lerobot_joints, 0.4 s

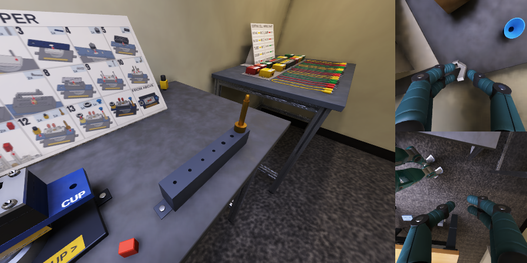R joints 77 95 -47 123 111 -99 82, 329 -329 274, 0 -1 -100, 85 -53 0, 22, tips 0 -20 145, 12 19 146, -12 20 147. L joints 87 83 -121 57 -39 60 83, 438 601 53, 6 -15 -99, -34 93 -16, 21, tips 0 20 146, 12 -19 147, -12 -19 146. Torso joints 486. Base. Head 0 38. Camera 195 0 236, 79 0 -61, 0 -100 0
{"right_j1.pos": 76.9, "right_j2.pos": 95.4, "right_j3.pos": -47.4, "right_j4.pos": 123.4, "right_j5.pos": 111.2, "right_j6.pos": -99.1, "right_j7.pos": 82.5, "right_grip.pos": 18, "right_thumb_x.pos": 0.0, "right_thumb_y.pos": -20.2, "right_thumb_z.pos": 145.4, "right_index_x.pos": 11.5, "right_index_y.pos": 19.0, "right_index_z.pos": 146.4, "right_middle_x.pos": -11.5, "right_middle_y.pos": 19.6, "right_middle_z.pos": 146.8, "left_j1.pos": 86.6, "left_j2.pos": 82.6, "left_j3.pos": -120.8, "left_j4.pos": 57.1, "left_j5.pos": -39.4, "left_j6.pos": 60.5, "left_j7.pos": 82.7, "left_grip.pos": 17, "left_thumb_x.pos": 0.0, "left_thumb_y.pos": 19.8, "left_thumb_z.pos": 145.7, "left_index_x.pos": 11.5, "left_index_y.pos": -18.8, "left_index_z.pos": 146.6, "left_middle_x.pos": -11.5, "left_middle_y.pos": -18.5, "left_middle_z.pos": 146.5, "t1.pos": 486.3, "forward.pos": 0.0, "left.pos": 0.0, "turn_left.pos": 0.0, "pan.pos": -0.1, "tilt.pos": 37.8}

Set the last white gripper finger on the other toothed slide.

{"right_j1.pos": 76.8, "right_j2.pos": 95.4, "right_j3.pos": -47.4, "right_j4.pos": 123.4, "right_j5.pos": 111.2, "right_j6.pos": -99.1, "right_j7.pos": 82.5, "right_grip.pos": 18, "right_thumb_x.pos": 0.0, "right_thumb_y.pos": -19.5, "right_thumb_z.pos": 145.7, "right_index_x.pos": 11.5, "right_index_y.pos": 18.9, "right_index_z.pos": 146.4, "right_middle_x.pos": -11.5, "right_middle_y.pos": 19.7, "right_middle_z.pos": 146.6, "left_j1.pos": 86.8, "left_j2.pos": 82.9, "left_j3.pos": -120.8, "left_j4.pos": 57.3, "left_j5.pos": -39.5, "left_j6.pos": 60.5, "left_j7.pos": 82.7, "left_grip.pos": 7, "left_thumb_x.pos": 0.0, "left_thumb_y.pos": 11.8, "left_thumb_z.pos": 145.7, "left_index_x.pos": 11.5, "left_index_y.pos": -12.4, "left_index_z.pos": 146.7, "left_middle_x.pos": -11.5, "left_middle_y.pos": -12.3, "left_middle_z.pos": 146.5, "t1.pos": 486.3, "forward.pos": 0.0, "left.pos": 0.0, "turn_left.pos": 0.0, "pan.pos": -0.1, "tilt.pos": 37.8}
